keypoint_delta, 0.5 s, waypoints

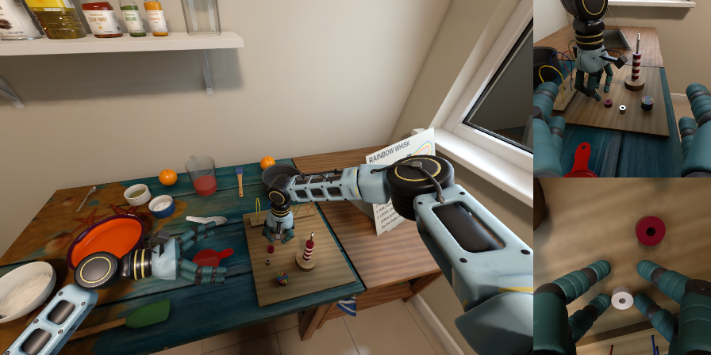R 42 604 400, 0 100 0, -99 0 11, 23, tips 19 -18 131, 19 21 131, -19 19 131, -19 -19 131. L -128 452 258, 90 26 35, 36 0 -93, 112, tips 19 66 131, 19 -66 131, -19 -66 131, -19 66 131. Base. Camera 1389, 0 65 76, 100 0 0

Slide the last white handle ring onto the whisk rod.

R499501500484500502519500498t500511500i500493501m500500500r500502500 L501500500499502500499500500i500500500m500500500r500500500 B500500500
